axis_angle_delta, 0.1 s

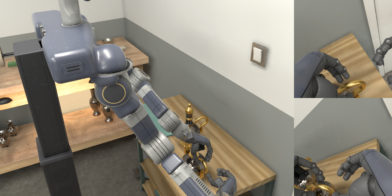R 427 -271 142, 2 97 -26, 100 -3 -1, 30, tips 15 24 125, 24 69 126, 6 69 125, -10 40 66, -22 39 60. L 430 -180 146, 2 -22 -98, -100 -2 -2, 26, tips 15 -26 124, 24 -67 126, 6 -67 125, -10 -41 64, -21 -40 58. Base. Camera -113 -956 969, 33 81 -49, 91 -40 -6

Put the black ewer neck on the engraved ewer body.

right rotation: -0.98 0.19 0.03 0.1; gripper: 3.0; thumb: 0.0 0.0 0.0; index: 0.0 0.0 0.0; middle: 0.0 0.0 0.0; ring: 0.0 0.0 0.0; little: 0.0 0.0 0.0
left position: 0.0 0.0 0.9; thumb: -0.1 0.0 0.0; index: 0.0 0.0 0.0; middle: 0.0 0.0 0.0; ring: 0.0 0.0 0.1; little: 0.0 0.1 0.1
base: 0.0 0.0 0.0
